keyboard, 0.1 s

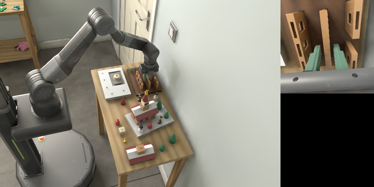R 134 1207 1119, 0 100 0, 96 0 29, 24. Base. Camera 1273, 6 77 64, 100 -7 0

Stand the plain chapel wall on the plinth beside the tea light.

> x21
